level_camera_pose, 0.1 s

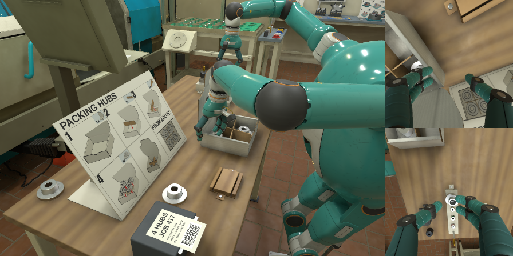R 168 361 1114, -1 100 0, -92 -1 40, 25, tips 0 -21 146, 12 20 147, -12 20 147. L 62 471 735, -13 98 13, -80 -2 -61, 61, tips 0 40 145, 12 -38 147, -12 -38 147. Base. Camera 1422, 0 52 85, 100 -1 0
R542590528499600500408499540025t500500500i500500500m500500500 L515618434487598513420498439061t500500500i500500500m500500500 B500500500

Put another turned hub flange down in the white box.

R542590529499600500408499540025 L510619422486598514426499433062
